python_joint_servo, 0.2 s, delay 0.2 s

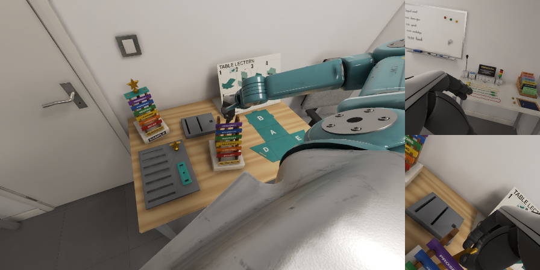R joints 52 93 -75 129 35 -59 85, 367 -439 1022, 0 0 -100, 88 -47 -1, 8, tips 15 36 124, 21 57 125, 4 59 125. L joints 26 119 -5 138 -118 89 -22, 381 484 1344, 75 14 -64, 15 -99 -4, 96, tips 15 12 123, 21 -106 124, 4 -106 125. Torso joints 427. Base. Head -42 51. Camera 90 -51 1478, 47 -42 -77, -67 -75 0
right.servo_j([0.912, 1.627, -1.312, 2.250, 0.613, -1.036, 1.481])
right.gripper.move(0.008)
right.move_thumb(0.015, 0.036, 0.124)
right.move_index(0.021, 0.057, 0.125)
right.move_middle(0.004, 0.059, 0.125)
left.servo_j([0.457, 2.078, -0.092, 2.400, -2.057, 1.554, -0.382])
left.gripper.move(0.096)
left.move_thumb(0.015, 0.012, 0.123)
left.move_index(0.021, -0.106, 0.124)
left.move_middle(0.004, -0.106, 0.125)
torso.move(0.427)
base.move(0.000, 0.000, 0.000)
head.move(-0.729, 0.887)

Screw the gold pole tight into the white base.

right.servo_j([0.998, 1.306, -1.272, 2.134, 0.752, -1.785, 2.200])
right.gripper.move(0.000)
right.move_thumb(0.017, 0.047, 0.120)
right.move_index(0.020, 0.049, 0.122)
right.move_middle(0.004, 0.055, 0.123)
left.servo_j([0.456, 2.076, -0.098, 2.403, -2.063, 1.554, -0.378])
torso.move(0.428)
